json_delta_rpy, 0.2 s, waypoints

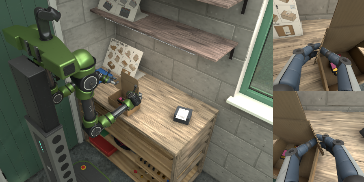R 586 -158 1029, 82 19 -53, 23 -97 1, 0, tips 0 -12 142, 12 0 144, -12 6 143. L 592 90 1028, 80 -27 -53, -32 -95 0, 0, tips 0 11 143, 12 -1 145, -12 -6 143. Camera -544 -1165 2274, 58 53 -62, 67 -74 0

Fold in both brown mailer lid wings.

{"right": {"position": {"x": -12.3, "y": 15.7, "z": -2.6}, "rotation": {"roll": 0.4, "pitch": -0.3, "yaw": -12.0}, "thumb": {"thumb_x": 0.0, "thumb_y": 16.6, "thumb_z": -8.4}, "index": {"index_x": 0.0, "index_y": -19.3, "index_z": -10.7}, "middle": {"middle_x": 0.0, "middle_y": -11.8, "middle_z": -5.3}}, "left": {"position": {"x": -13.4, "y": -17.2, "z": -3.0}, "rotation": {"roll": 0.2, "pitch": -0.2, "yaw": 12.0}, "thumb": {"thumb_x": 0.0, "thumb_y": -17.3, "thumb_z": -8.5}, "index": {"index_x": 0.0, "index_y": 19.9, "index_z": -10.7}, "middle": {"middle_x": 0.0, "middle_y": 11.8, "middle_z": -5.7}}}
